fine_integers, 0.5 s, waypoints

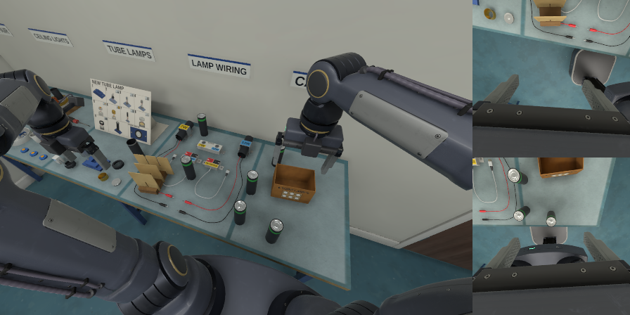R 372 -60 426, 0 0 -100, 0 -100 0, 110. L 270 526 376, 0 0 -100, 0 -100 0, 110. Base. Camera 46 22 800, 62 16 -76, 25 -97 0
37168,-6002,42588,31390,1,-30,11000,26959,52646,37573,31390,0,-38,11000,0,0,0

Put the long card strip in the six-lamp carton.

37256,-6075,42581,31409,-1,-17,11000,27039,52576,37605,31410,-1,-18,11000,6779,7698,-1123
